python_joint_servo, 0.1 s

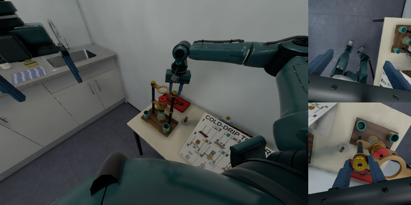R joints 104 52 -106 99 97 -84 -108, 477 -265 317, 0 -1 -100, 44 90 -1, 36. L joints 122 40 -90 104 -61 103 -93, 389 152 514, 0 0 -100, 33 -94 0, 110. Torso joints 475. Base. Head -18 45. Camera 106 -26 666, 67 -22 -71, -32 -95 0
right.servo_j([1.811, 0.906, -1.846, 1.724, 1.694, -1.469, -1.890])
right.gripper.move(0.036)
left.servo_j([2.127, 0.703, -1.568, 1.821, -1.061, 1.802, -1.620])
left.gripper.move(0.110)
torso.move(0.475)
base.move(0.000, 0.000, 0.000)
head.move(-0.321, 0.784)

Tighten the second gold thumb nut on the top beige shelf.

right.servo_j([1.810, 0.906, -1.845, 1.723, 1.694, -1.471, -1.794])
right.gripper.move(0.000)
head.move(-0.322, 0.783)
